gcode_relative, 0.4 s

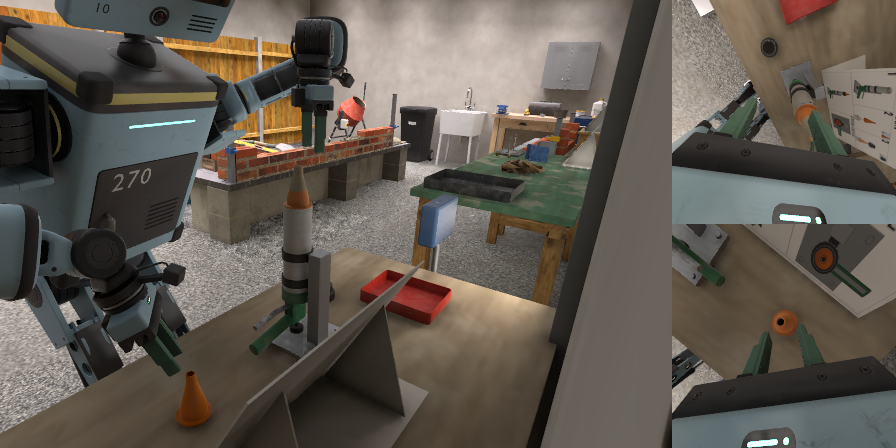R 370 -236 129, 33 27 -90, 65 -76 0, 36. L 410 164 424, 1 0 -100, 72 -69 1, 72. Base. Camera 815 -638 558, -37 87 -33, 91 41 4

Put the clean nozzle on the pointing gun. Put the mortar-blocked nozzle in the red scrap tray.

T1 G91 G1 X7.0 Y9.0 Z-22.0
T2 G91 G1 X9.6 Y-74.0 Z-11.8 A0.0 B0.0 C-0.3 S72.2
